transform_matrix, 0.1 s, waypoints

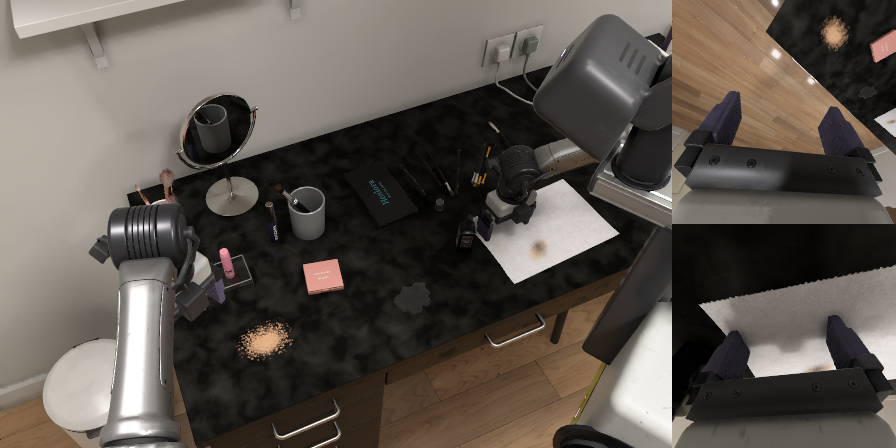R 374 -425 753, 0 0 -100, -44 -90 0, 94. L 560 270 1113, 0 0 -100, 0 -100 0, 94. Base. Camera 143 463 1809, 39 -49 -78, -80 -60 -2
right matrix: 0.896 -0.444 -0.002 0.374 -0.444 -0.896 -0.002 -0.425 -0.001 0.002 -1.000 0.753; gripper: 0.094
left matrix: 1.000 0.001 0.000 0.560 0.001 -1.000 -0.001 0.270 0.000 0.001 -1.000 1.113; gripper: 0.094
base: 0.000 0.000 0.000

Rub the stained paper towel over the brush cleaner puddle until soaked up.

right matrix: 0.909 -0.418 -0.004 0.318 -0.418 -0.909 0.009 -0.396 -0.007 -0.007 -1.000 0.751
left matrix: 1.000 0.001 0.000 0.560 0.001 -1.000 0.000 0.270 0.000 0.000 -1.000 1.113
